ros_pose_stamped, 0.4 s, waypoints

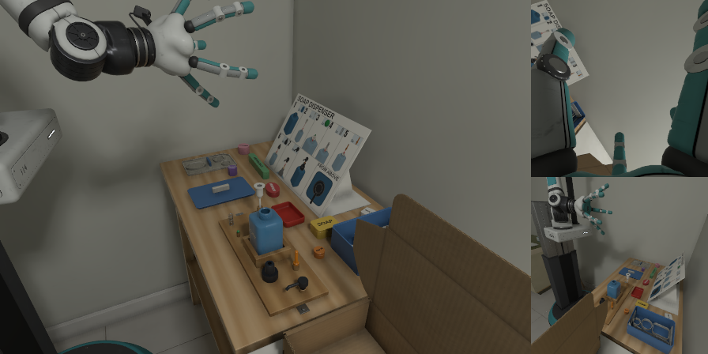R 564 -32 535, 90 44 -7, 45 -89 13, 158, tips 0 -90 147, 111 -36 130, 53 73 147, -53 73 147, -111 -36 130. Camera 473 -716 633, 20 85 -49, 97 -24 -2
pose: {position: {x: 0.5638, y: -0.0323, z: 0.5353}, orientation: {x: -0.700, y: -0.213, z: -0.673, w: 0.110}}
gripper: {position: 0.1581}
thumb: {thumb_x: 0.0000, thumb_y: -0.0899, thumb_z: 0.1466}
index: {index_x: 0.1112, index_y: -0.0363, index_z: 0.1304}
middle: {middle_x: 0.0528, middle_y: 0.0727, middle_z: 0.1467}
ring: {ring_x: -0.0528, ring_y: 0.0727, ring_z: 0.1467}
little: {little_x: -0.1112, little_y: -0.0363, little_z: 0.1304}

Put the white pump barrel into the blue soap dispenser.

pose: {position: {x: 0.5629, y: -0.0279, z: 0.5213}, orientation: {x: -0.716, y: -0.245, z: -0.647, w: 0.095}}
gripper: {position: 0.1480}
thumb: {thumb_x: 0.0000, thumb_y: -0.0808, thumb_z: 0.1467}
index: {index_x: 0.1124, index_y: -0.0371, index_z: 0.1290}
middle: {middle_x: 0.0475, middle_y: 0.0653, middle_z: 0.1468}
ring: {ring_x: -0.0475, ring_y: 0.0653, ring_z: 0.1468}
little: {little_x: -0.1124, little_y: -0.0371, little_z: 0.1290}
